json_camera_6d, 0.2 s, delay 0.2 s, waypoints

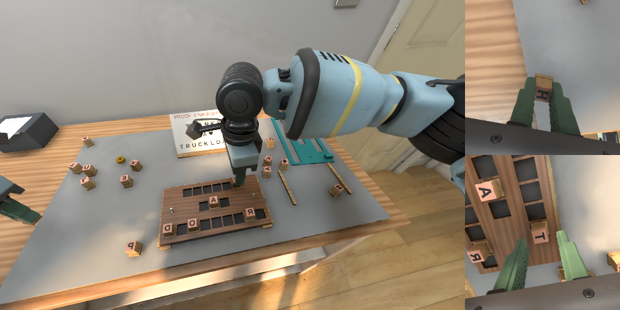R 12 45 414, -1 68 73, -22 -71 67, 34. L -424 122 343, 0 69 73, 99 12 -12, 17. Base. Head 0 47. Camera 1223, 0 -68 -73
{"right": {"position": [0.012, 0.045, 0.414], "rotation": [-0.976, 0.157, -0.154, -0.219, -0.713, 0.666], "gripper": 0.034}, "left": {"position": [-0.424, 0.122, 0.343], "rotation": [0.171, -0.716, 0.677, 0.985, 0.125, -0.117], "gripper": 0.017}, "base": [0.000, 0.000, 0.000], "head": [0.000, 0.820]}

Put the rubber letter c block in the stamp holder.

{"right": {"position": [0.029, 0.020, 0.420], "rotation": [-0.901, 0.313, -0.299, -0.433, -0.658, 0.616], "gripper": 0.034}, "left": {"position": [-0.394, 0.104, 0.335], "rotation": [0.256, -0.702, 0.665, 0.967, 0.187, -0.175], "gripper": 0.000}, "base": [0.000, 0.000, 0.000], "head": [-0.002, 0.820]}
